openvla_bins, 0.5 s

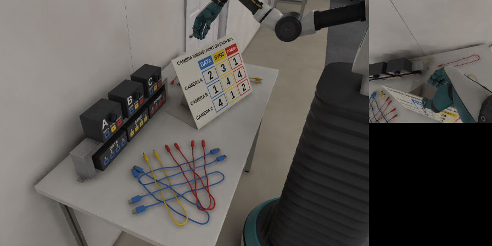R 72 -385 1168, -16 97 -17, -63 3 77, 39, tips 15 20 124, 21 74 125, 4 74 125, -12 75 122, -27 76 109. Base. Camera 722, 1 -79 -62

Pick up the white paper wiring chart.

144 168 139 128 128 128 99 128 126 128 128 129 128 128 127 128 128 128 128 128 128 128 128 128 128
